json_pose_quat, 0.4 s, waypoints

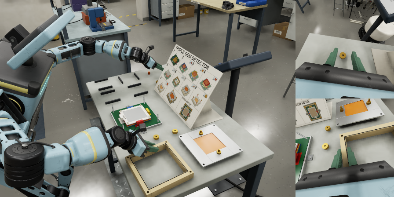R 629 -287 36, 72 27 -64, 34 -94 -2, 18. L 782 407 62, 78 15 -60, 19 -98 0, 42. Base. Camera 554 -1004 749, 7 84 -54, 99 -12 -5
{"right": {"position": [0.629, -0.287, 0.036], "rotation": [0.082, -0.892, -0.152, -0.418], "gripper": 0.018}, "left": {"position": [0.782, 0.407, 0.062], "rotation": [0.043, -0.891, -0.083, -0.443], "gripper": 0.042}, "base": [0.000, 0.000, 0.000]}

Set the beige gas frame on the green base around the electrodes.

{"right": {"position": [0.628, -0.284, 0.083], "rotation": [0.068, -0.893, -0.154, -0.418], "gripper": 0.000}, "left": {"position": [0.782, 0.408, 0.063]}}
